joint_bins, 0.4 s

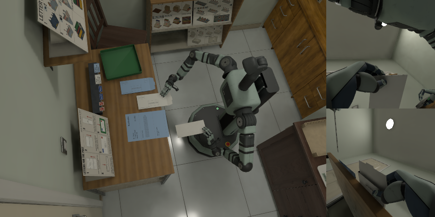R joints 51 48 72 75 -71 -31 -109, 528 -161 824, 71 67 -23, -2 34 94, 2, tips 14 32 104, 19 48 105, 3 45 105, -11 42 103. L joints 12 65 92 110 -73 -57 -116, 293 161 853, 50 -86 -2, -1 2 -100, 0, tips 13 -40 102, 20 -50 104, 5 -50 105, -8 -36 47. Torso joints 647. Base. Camera 804 616 2589, -13 -35 -93, -98 19 7

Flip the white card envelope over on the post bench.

135 133 124 139 131 131 124 0 128 128 128 128 128 128 128 128 128 128 128 128 128 128 128 128 128 128 128 0 128 128 128 128 128 128 128 128 128 128 128 128 128 128 128 128
